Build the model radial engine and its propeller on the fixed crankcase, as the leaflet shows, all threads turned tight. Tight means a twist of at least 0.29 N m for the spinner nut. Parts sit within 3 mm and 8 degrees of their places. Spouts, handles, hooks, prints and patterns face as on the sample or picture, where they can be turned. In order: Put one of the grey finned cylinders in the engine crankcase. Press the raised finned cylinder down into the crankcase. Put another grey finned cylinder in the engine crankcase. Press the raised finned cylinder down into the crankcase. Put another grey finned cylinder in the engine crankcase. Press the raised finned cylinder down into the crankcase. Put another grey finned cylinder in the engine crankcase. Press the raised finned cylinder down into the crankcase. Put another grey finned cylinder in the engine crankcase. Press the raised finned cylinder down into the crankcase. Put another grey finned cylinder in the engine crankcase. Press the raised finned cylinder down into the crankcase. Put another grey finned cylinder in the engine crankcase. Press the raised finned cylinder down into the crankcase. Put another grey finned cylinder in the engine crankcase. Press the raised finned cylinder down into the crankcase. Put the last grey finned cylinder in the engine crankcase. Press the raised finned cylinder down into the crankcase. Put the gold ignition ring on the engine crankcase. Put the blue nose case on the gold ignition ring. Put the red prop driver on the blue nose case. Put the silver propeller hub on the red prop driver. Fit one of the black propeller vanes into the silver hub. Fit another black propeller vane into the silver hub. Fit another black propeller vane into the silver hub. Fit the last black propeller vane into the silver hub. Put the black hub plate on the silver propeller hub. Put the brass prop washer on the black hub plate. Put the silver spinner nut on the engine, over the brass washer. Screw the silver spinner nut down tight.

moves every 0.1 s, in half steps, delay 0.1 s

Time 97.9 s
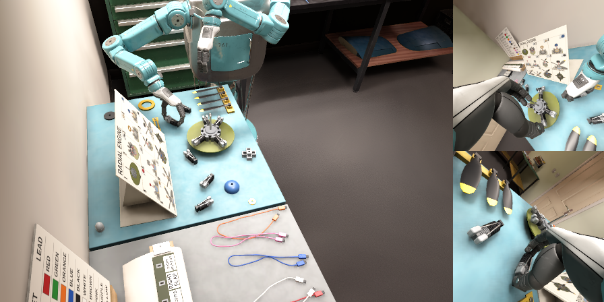C547 R446736518498598478589491455057t515510624i521579625m504584626e379699592 L480677529500600500517500599052t515487625i521420625m504420625e547662572

hold
hold
Rt500502500m500497500
Rt500501500m500499500
Rt500499500m500501500
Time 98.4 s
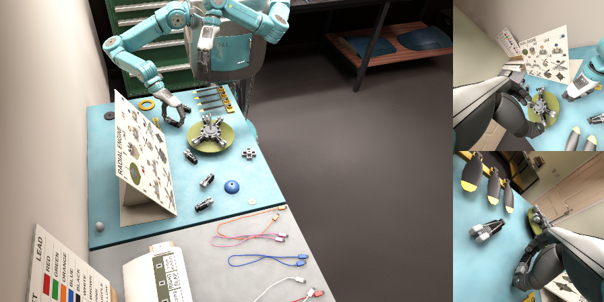C547 R446737518498598478589491455057t515510624i521579625m504584626e379700592 L480677529500600500517500599052t515487625i521420625m504420625e547662572

Rt500499500i500502500m500501500
Rt500498500i500503500m500502500
Rt500497500i500504500m500503500
Rt500494500i500507500m500506500
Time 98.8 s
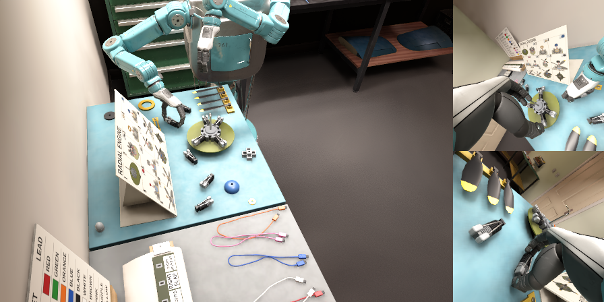C547 R446737518498598478589491455060t515508624i521581625m503585626e379700592 L480677529500600500517500599052t515487625i521420625m504420625e547662572

Rt500495500i500508500m500504500
Rt500497500
hold
hold
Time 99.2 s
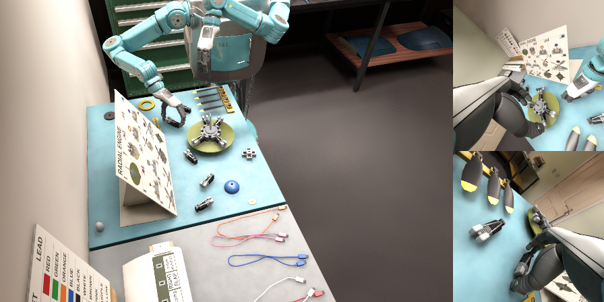C547 R446737518498598478589491455072t515503624i521589625m503590626e379700592 L480677529500600500517500599052t515487625i521420625m504420625e547662572

hold
R500498500
Rm501500499
R500494500
R500484500
R500472500
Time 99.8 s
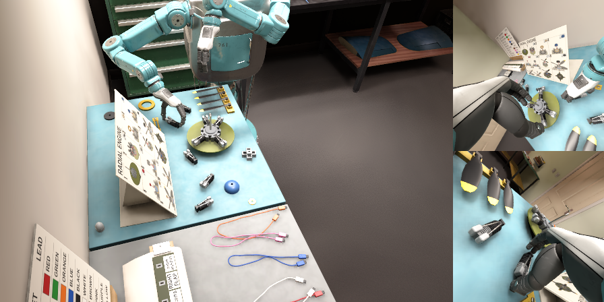C547 R446736518498598478589491455072t515503624i521590625m504590625e379699592 L480677529500600500517500599052t515487625i521420625m504420625e547662572

R500466500
R500470500
R500482500
hold
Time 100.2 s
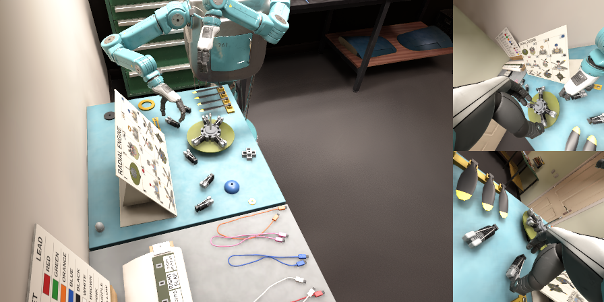C547 R446730518498597478589491455072t515503624i521590625m504590625e378696591 L480677529500600500517500599052t515487625i521420625m504420625e547662572

hold
hold
R502488502t500506500i500493500m500494500 L518506502e520498496
R506476503t500511500i500488500m500489500 L538512504500496500500e545496492
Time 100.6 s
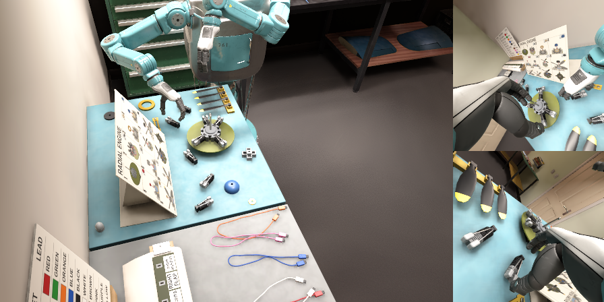C547 R446729518498598478589491455072t515503624i521589625m504590625e378696591 L480677529500600500517500598052t515487625i521420625m504420625e547662572

R522466500504502500500t500512500i500487500m500488500 L562520506500484500500e569486495
R538464498510504499500t500511500i500489500m500488500 L580526506500472500500e579476497
R557458493518506498500t500509500i500495500m500495500 L592528507502460500500e580466504
R569460493524508496500t500503500i500497500m500496500 L596532507502450500500e571462509
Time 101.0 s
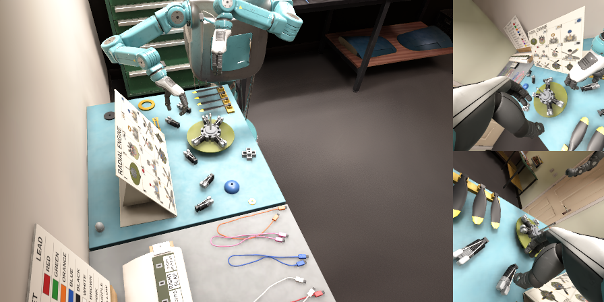C547 R451722519498599483588493453044t515516624i521574625m504575625e380695586 L494682531500600499503501600052t515487625i521420625m504420625e560660571

R571460493524506498500t500503500m500498500 L598532507502446500500e569454517
R563466496518504498500t500502500i500497500m500499500 L596532509502448498500e562450522
R549474497510504497500t501514497i500490498m500495499 L592528509500458498500e558450526
R534484497t500503499i500498500m500499500 L584526508500468500500e552458525
